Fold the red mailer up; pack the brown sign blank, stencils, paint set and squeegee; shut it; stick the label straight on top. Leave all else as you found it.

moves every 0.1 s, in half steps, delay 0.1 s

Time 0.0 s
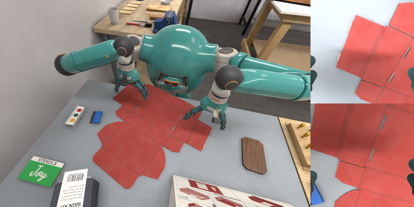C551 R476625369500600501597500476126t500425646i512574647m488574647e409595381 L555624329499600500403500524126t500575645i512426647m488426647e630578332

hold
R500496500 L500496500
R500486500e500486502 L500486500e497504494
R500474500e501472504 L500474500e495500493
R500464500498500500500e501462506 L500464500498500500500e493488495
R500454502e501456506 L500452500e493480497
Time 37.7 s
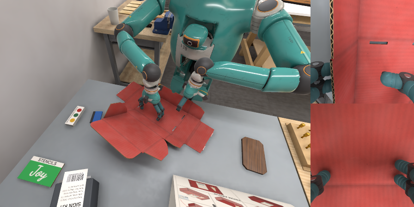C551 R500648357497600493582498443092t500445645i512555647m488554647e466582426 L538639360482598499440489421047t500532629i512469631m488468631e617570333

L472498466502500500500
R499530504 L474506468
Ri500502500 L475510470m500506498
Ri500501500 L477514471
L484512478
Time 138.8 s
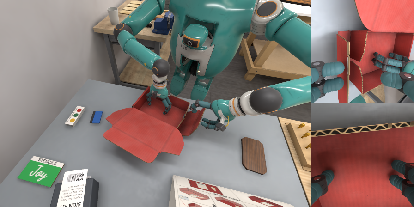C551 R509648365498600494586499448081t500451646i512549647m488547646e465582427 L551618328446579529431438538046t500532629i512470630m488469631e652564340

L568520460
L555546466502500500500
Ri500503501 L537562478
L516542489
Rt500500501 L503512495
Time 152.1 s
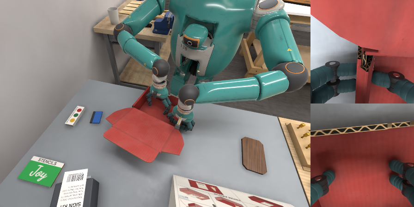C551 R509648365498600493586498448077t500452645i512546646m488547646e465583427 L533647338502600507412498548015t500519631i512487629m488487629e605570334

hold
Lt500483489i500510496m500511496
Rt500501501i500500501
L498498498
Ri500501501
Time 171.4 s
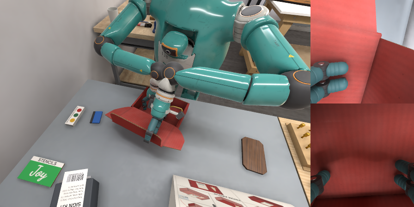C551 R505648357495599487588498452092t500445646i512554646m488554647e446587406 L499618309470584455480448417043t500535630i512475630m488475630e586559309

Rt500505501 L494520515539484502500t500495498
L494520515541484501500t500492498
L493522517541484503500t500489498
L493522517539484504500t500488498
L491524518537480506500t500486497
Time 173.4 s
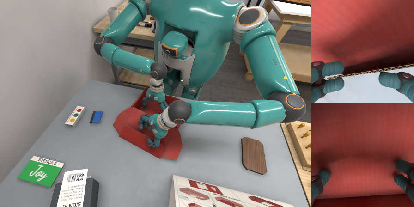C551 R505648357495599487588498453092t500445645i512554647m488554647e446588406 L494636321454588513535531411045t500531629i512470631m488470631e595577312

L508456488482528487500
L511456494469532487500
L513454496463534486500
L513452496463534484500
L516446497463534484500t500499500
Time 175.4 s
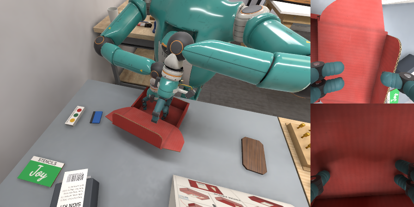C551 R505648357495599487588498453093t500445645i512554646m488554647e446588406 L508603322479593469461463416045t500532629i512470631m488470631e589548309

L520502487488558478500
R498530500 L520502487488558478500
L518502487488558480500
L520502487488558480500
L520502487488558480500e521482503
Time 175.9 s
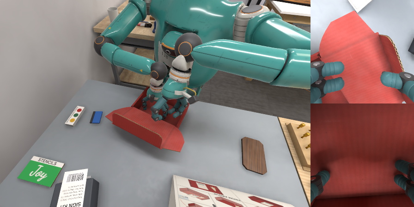C551 R505648357495599487588498453093t500444645i512554646m488554647e446588406 L514603319480593469414468460045t500532629i512470631m488470631e596544310

L518502487488556478500
Rt500504502 L518502485488556478500
R498528500 L520502487488558480500
L520502487488558480500
L520502487488558480500
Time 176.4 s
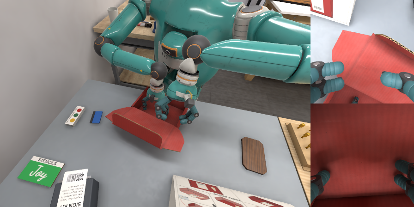C551 R505648357495599487588498453092t500445646i512554646m488554647e446588405 L520603316482593468402486515045t500532629i512470631m488470631e602541311

L520502487488558480500
L521520478495544495500
Rt500503500 L523542466506524513500
L526554459514514524500
L525556457517514528500e584512529
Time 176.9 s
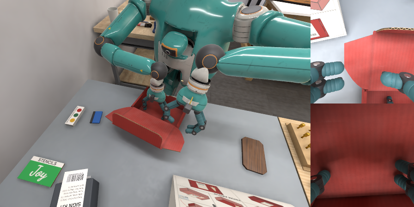C551 R505648357495599487588498453092t500445646i512554647m488554647e446588406 L526608310472592473415489552045t500532629i512470631m488470631e618544314

L512556463512512524500
L496554474509506519500
L487558480509504515500
L485556480506506513500
L473538496503504508500
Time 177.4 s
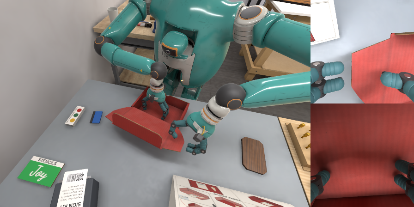C551 R505648357495599487588498453092t500445645i512554646m488554647e446587406 L526623303453587486424468556045t500532629i512470631m488470631e624550316

L454512518
R498530500 L461496521497496492500
L482494511491492483500
L496494503488490478500
L500496500488490476500
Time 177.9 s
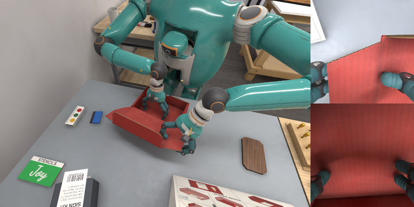C551 R505648357495599487588498453093t500445645i512554646m488554647e446587406 L519625306457589483422472556045t500532629i512469631m488469631e616553313

L500496500488490478500e451490488
L498494500488488478500
L498494502486488474500t500500501
L496492503485488472500
R498528500 L494492503485486470500t500500501
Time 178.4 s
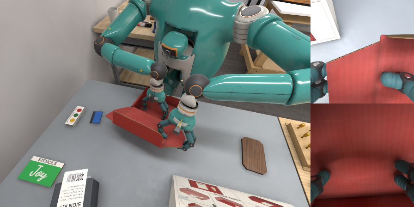C551 R505648357495599487588498453093t500444645i512554646m488554647e445588406 L519624306479593469413497549045t500532629i512469631m488469631e603551310

L494492503483486470500m500501500
L492492503483488470500
L493494505485488472500t500501501
L491494506487488474500
L491496506487488474500
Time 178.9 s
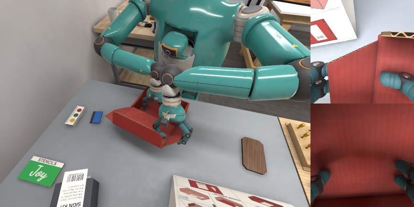C551 R505648357495599487588498453093t500445645i512554646m488554647e445588406 L519621308511588453411530535044t500530629i512469631m488470631e579551310

L487496508485486472500t500502501e414488520
L484496511485486470500i500501500m500500499e404472530
Rt500503501 L478494512493494485500e435466525
L476496512509504507500t500502500e489472506
Ri500504501 L476498512519510519500i500501499
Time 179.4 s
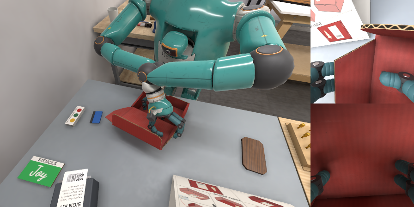C551 R505648357495599487588498453092t500445645i512555646m488554647e446588406 L515619311530579447416548525046t500532630i512469631m488469631e563544314

L475498510522512523500t500500499
L475500508524510520500m500502499
L478504504523506516500i500502499
L480508499523506514500
L480508499524506512500e527522491
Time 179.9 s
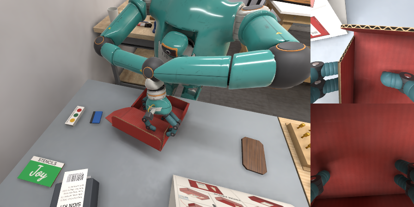C551 R505648357495599487588498453093t500444645i512554647m488554647e445588406 L509619313512592461412527538046t500532629i512469630m488469630e571544312

L480508499524506512500i500502500
L482510499522506512500
L480516499519506515500m500502500
L478526500515504518500
L477532498511504518500
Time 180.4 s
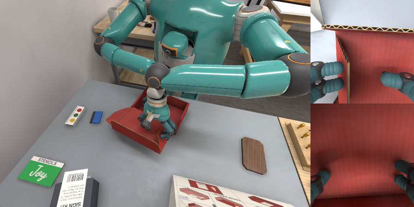C551 R505648357495599487588498453093t500444645i512554647m488554647e445588406 L503622314496598482412505548046t500532629i512469631m488469630e579551310

L479534497511504518500
Ri500505500 L480556501509502519500i500499500
L481586507507502515500m500503500
L490586512506502509500
L498562512
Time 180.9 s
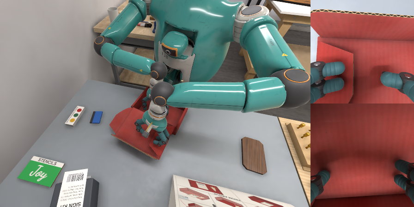C551 R505648357495599487588498453093t500445645i512554646m488554647e446588406 L498637316481598491414488550045t500532629i512470630m488470630e581563310

L501534508
Lm500500502
L501502506502500498500m500499504
L500478500499498496500m500498505
L497456494497498494500m500498504
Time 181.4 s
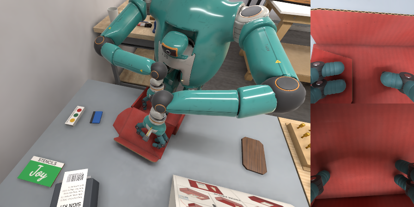C551 R505648357495599487588498452093t500445645i512554646m488554647e446588406 L498640317481598491414488550045t500532629i512470630m488471629e580563310

L498442488497498494500m500498502
L505444493491498495500m500498502
Ri500504501 L511450502484496499500
L513452508480496499500e500458500
L516452510480498499500m500500499
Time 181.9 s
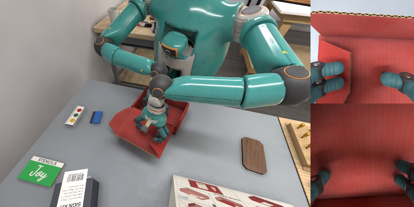C551 R505648357495599487588498452093t500445645i512555646m488554647e446588406 L499626316484597481413495549046t500532629i512470630m488469633e580553310

L526452508478498504500
L543454505475498510500
Rt500502501 L537470502481500509500
L516490497492500503500m500501499
hold
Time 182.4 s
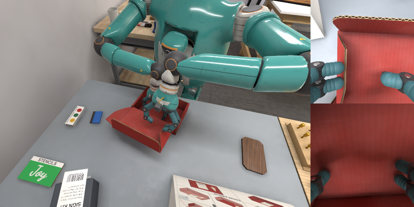C551 R505648357495599487588498453093t500444646i512554647m488554647e446588406 L507614318479590463413500548046t500532629i512470630m488469632e587546309

hold
L498502498
hold
Lm500501499
L497504494
hold
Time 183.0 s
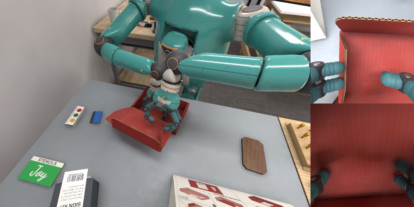C551 R505648357495599487588498453093t500444646i512554647m488554647e446588406 L507614318479591463412500548046t500532629i512470630m488469631e586546309

hold
L511478504
L522454511
L526446512
L524452512
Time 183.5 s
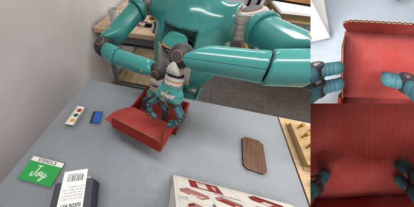C551 R505648357495599487588498453093t500445646i512554647m488554647e446588406 L511606320479590463412500548045t500532629i512470630m488470630e590541310

L513472506
L504492499
hold
hold
R498492502t500506501i500498501m500496500
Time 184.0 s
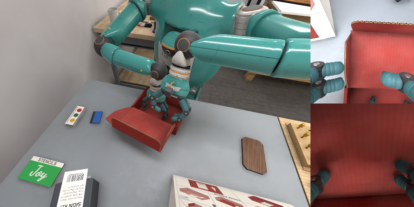C551 R505648357495599487588498453093t500445646i512554647m488554647e446588406 L513602321480591463412500548045t500532629i512470630m488470630e592539310

R498454502t500513497i500489498m500488497
R498410498t500510497i500490500m500488497
R490394504498500500500t500507497i500489497m500487492
R461406511493498493500t500504496i500487487m500486486
R430424516488496488500t500505494i500486485 L501506506502500498500t500502502i500496503m500496503
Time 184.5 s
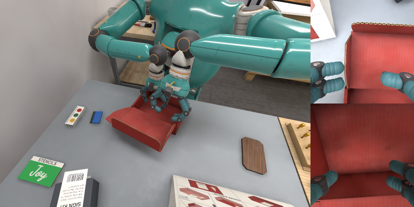C551 R503628358496599485588497453068t500457643i512544645m488539641e443579404 L513602321479590463412500548045t500532629i512470630m488470630e592539310

R404444520483496485500t500509489i500489487m500496493 L509512531507500495500t500506508i500488514m500488514
R393460518483496485500t500509489i500497494m500498497 L520518560515500491500t500516516i500485516m500484516
R391472504484494487500t500509495i500500501 L529522578518500489500i500488512m500488512e482500501
R394480485484494487500t500507502i500495499m500493497 L531524586520500488500i500494505m500494505
R403496455483496485500t500496503i500499499m500499500 L524536585520500487500t500504502
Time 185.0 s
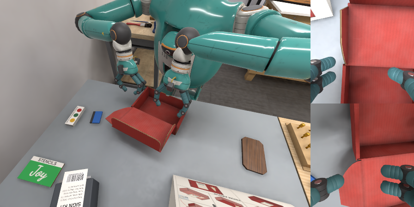C551 R476615360510595470588478459045t500469632i512532632m488531631e423573429 L518605335485595473412500548076t500547644i512454646m488454646e590539310

R417512431483496485500t500499497i500502499 L515552581522500486500t500502500
R435520428486496488500t500498496i500502499m500503501 L499568565520500488500t500500499
R453524439488498492500t500501496i500501500 L488582549516500489500
R471532462491500495500 L489594532511500494500
R487536484 L493596519e476562504
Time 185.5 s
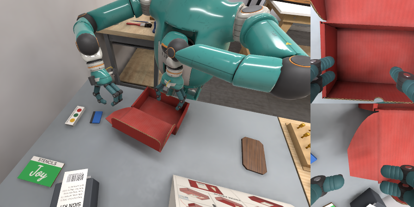C551 R457619343522588458586462465045t500468630i512531630m488530631e421577437 L519626354496599490413501548079t500549645i512453647m488453647e576554310

R497524494 L500590510e485554505
R500510498500500500500 L500578502500500500500e493550505
L500562500e499542506
L500548500e499530506
L502528500
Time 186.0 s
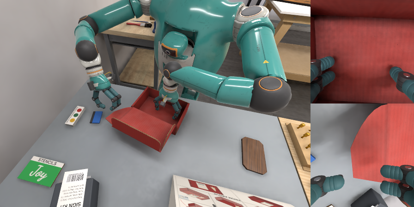C551 R456622342522588458586462466045t500469630i512531631m488530631e422579437 L519644355496599490412501548079t500548645i512453647m488453647e574564311

hold
hold
hold
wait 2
L500498502
hold
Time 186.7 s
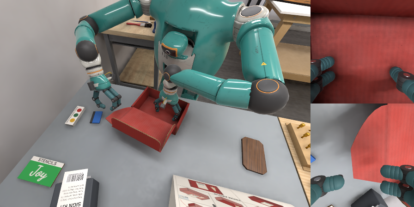C551 R456622342522588458586462465045t500469630i512531631m488530631e422579437 L519646355496599490412501548079t500548645i512453647m488453647e574566312

hold
hold
L500504500
L500510500
L500514500
L500516500
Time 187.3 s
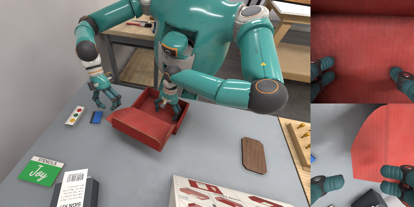C551 R456622342522588458586462466045t500469630i512531631m488530631e422579437 L519646355496599490412501548079t500548645i512453647m488452646e574567312

L502520500
L502524500t500502501
hold
hold
R500498498 Lt500503501m500503502
Lt500504501
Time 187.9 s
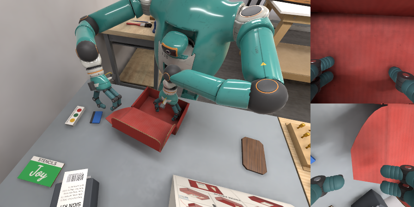C551 R457623342522588458586462465045t500469630i512531631m488530631e422579437 L518647355495599491413500548078t500547645i512453647m488450645e574567312

Lm500504502
R497510494497498494500 L504526499t500505501
R494534487491494483500
R493550481487490474500 Lm500505503
R492554477485490472500 Lt500505501
R510536474486490476500 Lt500506501
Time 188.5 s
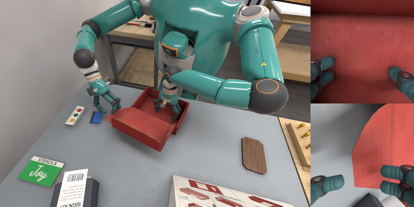C551 R456631340536581454581448473045t500469630i512530631m488530631e425588440 L518646355496599491413501548078t500547646i512453647m488451646e574567312

R540506471488492480500 Lt500506500m500505502
R547488476495498493500 L504526499
R526486487504504512500 L504524499t500507500m500505502
R510486496510508525500 L502524500m500505502
R504488499513510530500e489456473
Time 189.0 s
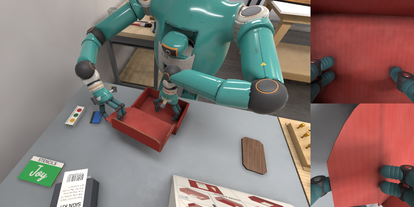C551 R464631334541577452579443477045t500469630i512530631m488530631e427588435 L519646355496599491412501548079t500548646i512453647m488452647e574567312

R504490501513512530500
R504488499513512530500 Lt500506500
R504488499513510528500 Lm500504501
R502490500512508524500
R500492500512508522500
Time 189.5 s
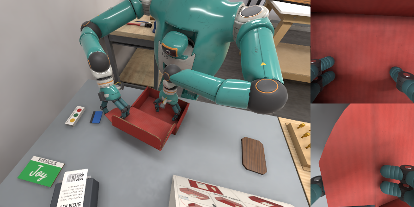C551 R465629335516589458588468464045t500468630i512530631m488531631e426581427 L519646355496599491412501548079t500548646i512453647m488453647e574567312

R500492500510508523500
R502494500510508523500
R502494502512508520500
R502492502512510522500
R506492499515510528500
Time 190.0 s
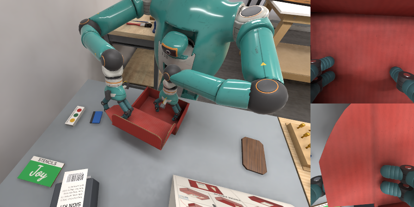C551 R465626336491594468589493454045t500468630i512530631m488531630e431574416 L519646355496599491412501548079t500549645i512453647m488453647e574567312

R506492499515512530500t500500499 Lt500506500
R506490499515512530500
R508492499515512530500
R510492498515512528500 Lm500503501
R510494496514510526500e545478452
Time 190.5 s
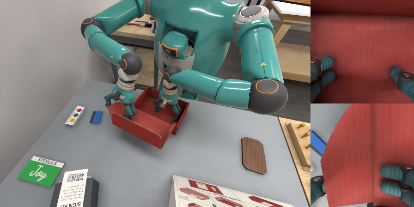C551 R466624336465592482582521447045t500468629i512530631m488530630e439569404 L519646355496599491412501548079t500549645i512453647m488453647e574567312

R510494496514510526500e547468454
R512494496514512526500e557460450
R517492493517512528500m500501501e568454448
R521494490t500501500e554458461 L500526500
R522494486501498492500e512472490
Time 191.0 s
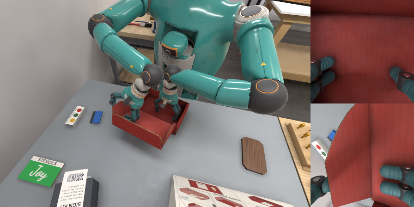C551 R468621336441581499567548444045t500468629i512530631m488530630e454560391 L519646355496599491412501548079t500549645i512453647m488452646e574567312

R520496485494492475500e482488511
R520496485491490469500
R522498484492490467500
R521504480496490464500
R516510477498490464500m500500499 Lm500503502
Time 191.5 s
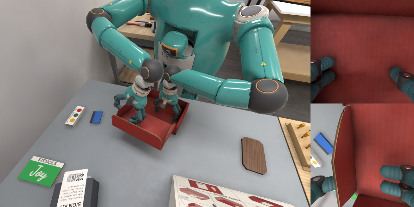C551 R476620332461592492580529447046t500468630i512530631m488531631e450558393 L519646355496599491412501548079t500548645i512453647m488452646e574567312

R514512477498492464500t500502499
R514514477494494466500
R515522479491494473500
R511528482490494479500
R511528482488496480500t500502500
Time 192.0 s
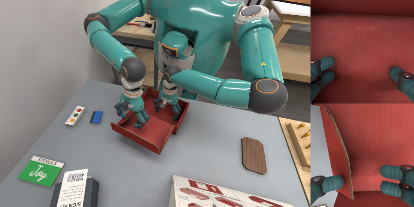C551 R481624327489598486588503452045t500468629i512530631m488531630e446563397 L519646355496599491412501548079t500548645i512453647m488452646e574567312

R513546484489496482500t500502500
R514578487491496485500
R515588495496498490500 L502526500t500507501
R512566502
R509538505e503514504
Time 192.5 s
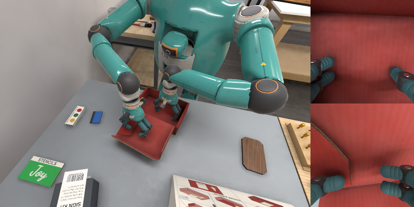C551 R485641324504598479588487455044t500470629i512530631m488531630e446577400 L519646355496599491412501548079t500548645i512453647m488452646e574567312

Lm500503502
R500496500 Lt500507500
R497472496502502502500t500499502
R493450493503502506500
R491442493503500506500t500498501
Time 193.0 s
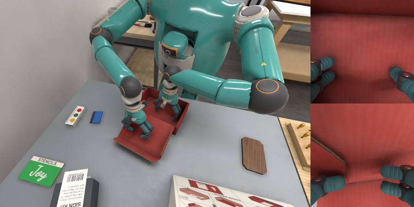C551 R486641324503598479588487455043t500470629i512530631m488531630e446575400 L519646355496599491412501548079t500549646i512453647m488452647e574567312

R492436503500502512500
R495422519494504523500t500499501
R491422534486504527500t500499501
R481438542479504520500
R477448542482502511500 L500526500
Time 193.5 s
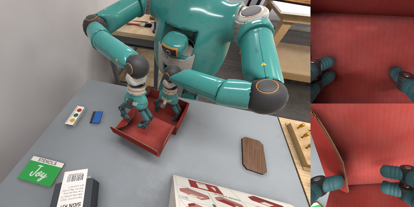C551 R483620328485595472588500453045t500468630i512530631m488531630e440561401 L519646355496599491412501548079t500549646i512453647m488453647e574567312

R488448537489500506500 Lt500506500
R497444533495500505500t500501499e481462517 Lt500506499
R499444533496500503500e485460517
R498456525496500503500 Lm500502501
R498482511
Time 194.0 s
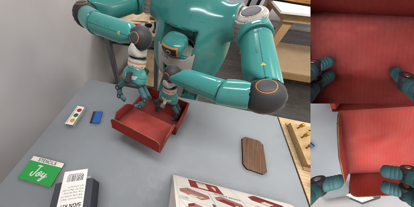C551 R481604339480591463588499453045t500469630i512530631m488531630e434553407 L519646355497599490412502548080t500549645i512453647m488453647e574567312

R498498500
Lt500505501
hold
hold
hold
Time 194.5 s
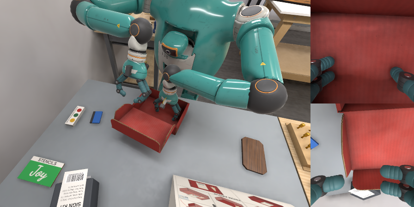C551 R481603339480591463588500452045t500469630i512530631m488531630e434552408 L519646355496599491412501548080t500549645i512453647m488452646e574567312

R499502496
L502526500
Lt500505501
Lm500503502
Lt500504501
L502520500
L502490500
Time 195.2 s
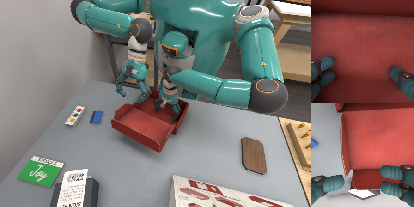C551 R481603339480591463588500452045t500469630i512530631m488531630e434552407 L519646355496599491413501548079t500549646i512453647m488452647e574567312

L502454500t500504500
L500422498t500499500m500500499
L502416500t500497499m500498499
L500418502
L500424500m500498499
